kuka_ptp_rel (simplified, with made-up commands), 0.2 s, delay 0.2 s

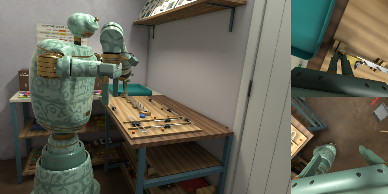R joints 97 -24 60 114 9 162 17, 412 -390 271, 0 0 -100, 0 -100 0, 110. L joints 104 119 -100 96 118 -98 48, 220 666 91, 0 0 -100, 65 -76 0, 12. Torso joints 252. Base. Camera 614 -1061 440, -11 97 -23, 99 13 6

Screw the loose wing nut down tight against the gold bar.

R: PTP_REL {A1 -0.61, A2 0.02, A3 -0.03, A4 0.17, A5 0.36, A6 0.10, A7 -0.05}
L: PTP_REL {A1 4.77, A2 0.45, A3 -2.31, A4 -0.36, A5 -0.42, A6 -2.97, A7 -24.60}
L: GRIP(0.0)
SET_torso({t1 2.6})
